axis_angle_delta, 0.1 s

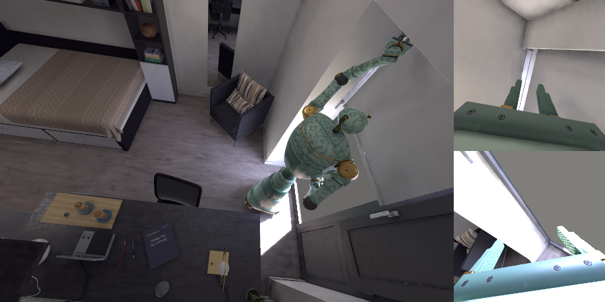R 198 -92 1082, 70 61 -37, 52 -79 -31, 110. L 443 337 2023, 83 54 18, 54 -84 0, 31. Base. Camera -903 -447 2445, 22 47 -85, 96 -25 11

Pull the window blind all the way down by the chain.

right position: 0.0 0.0 0.0
left position: 0.5 0.5 0.3; rotation: -0.04 -0.03 1.00 0.3
